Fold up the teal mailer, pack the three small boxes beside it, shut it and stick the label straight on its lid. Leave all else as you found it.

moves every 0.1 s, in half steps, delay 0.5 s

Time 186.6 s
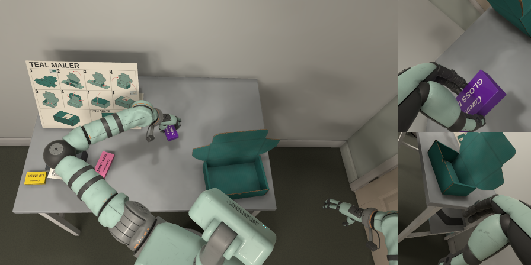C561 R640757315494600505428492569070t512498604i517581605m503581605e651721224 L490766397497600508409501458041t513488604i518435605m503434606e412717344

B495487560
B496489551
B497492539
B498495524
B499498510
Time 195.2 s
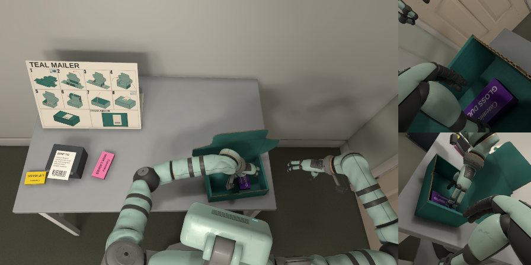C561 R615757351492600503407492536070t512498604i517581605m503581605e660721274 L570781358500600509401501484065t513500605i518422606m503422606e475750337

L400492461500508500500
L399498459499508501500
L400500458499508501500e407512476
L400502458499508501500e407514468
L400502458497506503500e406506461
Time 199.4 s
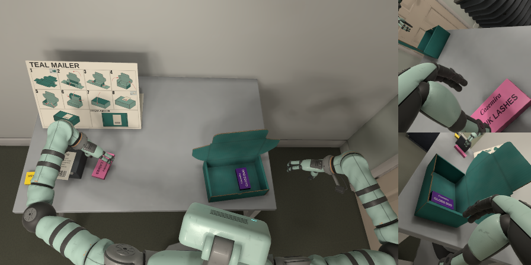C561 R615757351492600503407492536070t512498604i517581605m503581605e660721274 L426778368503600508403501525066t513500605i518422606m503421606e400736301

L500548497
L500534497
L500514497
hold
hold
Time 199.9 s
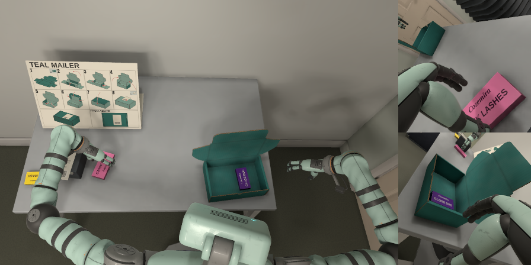C561 R615757351492600503407492536070t512498604i517581605m503581605e660721274 L426787368503600508403501525066t513500605i518422606m503421606e402741301

Li500501500m500502500
Lt500497500i500503500m500505500
hold
Li500504500m500505500
Lt500498500i500503500m500505500
Lt500498500i500504500m500505500
Li500503500m500505500
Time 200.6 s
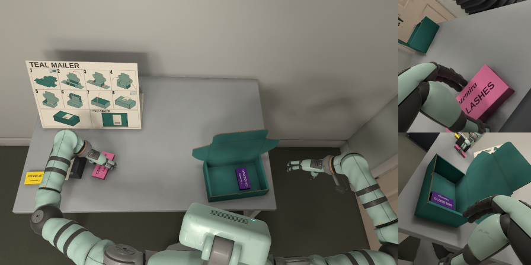C561 R615757351492600503407492536070t512498604i517581605m503581605e660721274 L426794368503600508403501525066t513500605i518422606m503422606e403745301

Lt499498500i500504500m500505500
Lt499498500i500504500m500506500
Li500504500m500506500
Lt500502500i500504500m500500499
Li500505499
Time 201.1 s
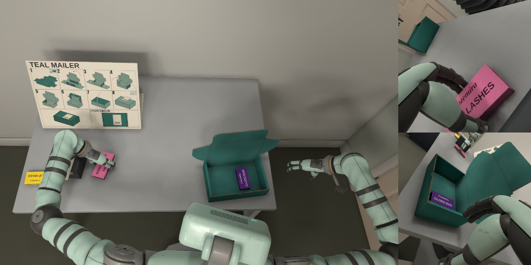C561 R615757351492600503407492536070t512498604i517581605m503581605e660721274 L426794368503600508403501525056t513496605i518427606m504429606e403745301

Lt500502500i500505500
Lt500502500i500505500
Lt500498500i500501500m500501500
Lt501492500i500502499m500503500
Lt501490500i500502499
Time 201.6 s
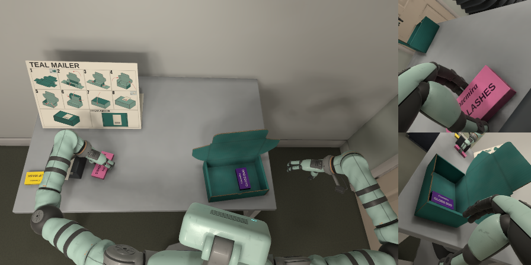C561 R615757351492600503407492536070t512498604i517581605m503581605e660721274 L426794368503600508403501525050t513497605i517432606m503434606e403745301

Li500504499
Lt500493500i500506500m500503500
Li500507500m500504500
hold
L501494499i500506499m500503499
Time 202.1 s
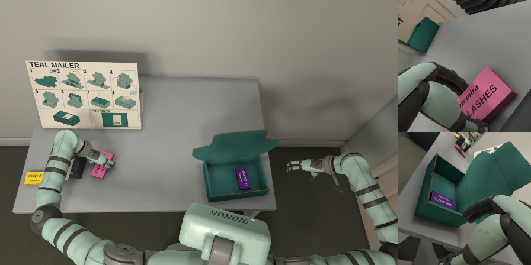C561 R615757351492600503407492536070t512498604i517581605m503581605e660721274 L426794368503600508403501525050t513498605i518436605m503434605e403745301

L501474499500498500500
L500448497500496500500
L500424497500496500500
L504408496500494500500
L519404487500492500500
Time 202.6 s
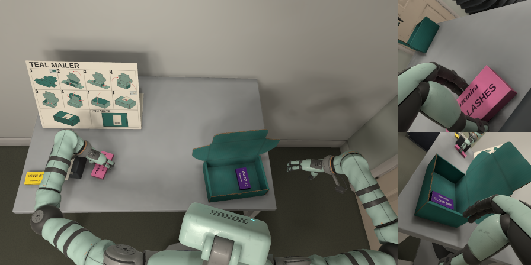C561 R615757351492600503407492536070t512498604i517581605m503581605e660721274 L426794368503600508403501525048t513496605i518436606m503436605e403745301

L536414476500492500500
L561444462499492499500
L581472451500492497500
L588488447500492497500
L591494447499492499500
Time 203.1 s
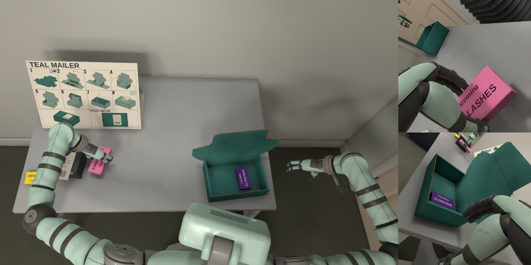C561 R615757351492600503407492536070t512498604i517581605m503581605e660721274 L426778368502600508402501522048t513497605i518437605m503436605e400737300

L591496447499492499500
L593496446500492497500
L591494447500494497500
L591494450500494497500
L588496470500492497500
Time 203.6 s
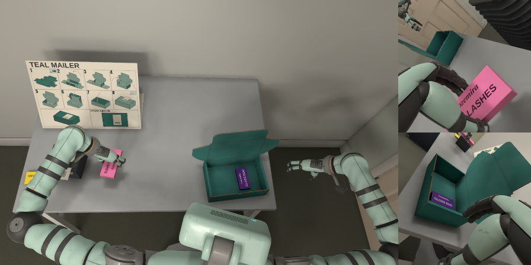C561 R615757351492600503407492536070t512498604i517581605m503581605e660721274 L444765358502600509401500514048t513497605i518437605m503436605e395729292

L585496495500492497500
L592496508500492497500
L600496511501494499500
L586496505501494499500e556532574
L569498499
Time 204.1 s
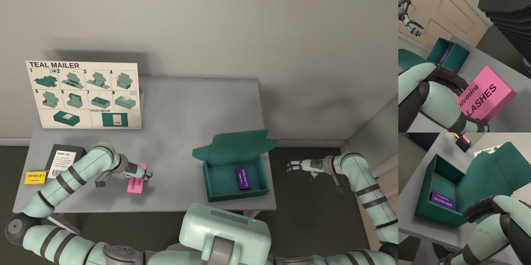C561 R615757351492600503407492536070t512498604i517581605m503581605e660721274 L469764344501600509400500507048t513497605i518437605m503436605e395728292

L561500496500496497500
L559500495501496499500
L569504491501494499500
L581506488500492500500
L586506494500494500500
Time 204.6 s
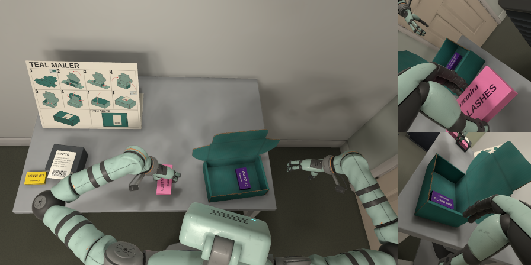C561 R615757351492600503407492536070t512498604i517581605m503581605e660721274 L494764344500600509400500499048t513497605i518437605m503436605e407736311

L585506507500494497500
L587506521500492497500e586522542
L589506534501492499500e593518541
L587506538501492499500e589512534
L582504535501494499500e582508524
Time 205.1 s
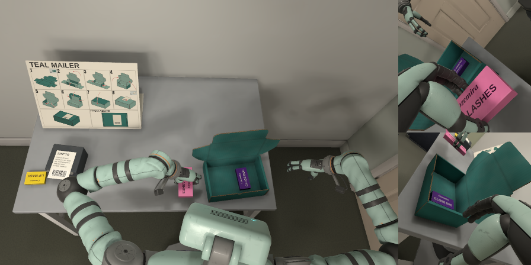C561 R615757351492600503407492536070t512498604i517581605m503581605e660721274 L514766343500600509400500494048t513497605i518437605m503436605e421740325

L566502528501494499500
L549502522
L525500512
L506498503
hold
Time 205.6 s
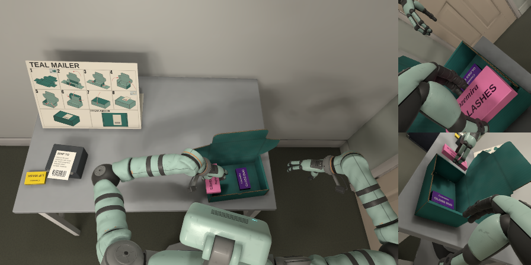C561 R615757351492600503407492536070t512498604i517581605m503581605e660721274 L539768349499600508401500487048t513497605i518437605m503436605e445743337

hold
hold
hold
hold
L497496500
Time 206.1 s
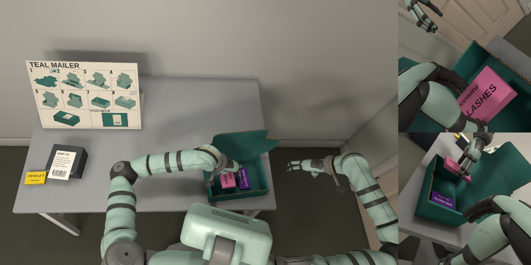C561 R615757351492600503407492536070t512498604i517581605m503581605e660721274 L550769354499600508401500485048t513497605i518437605m503436605e457743339

hold
hold
hold
L503516497
L509538497
L507556499
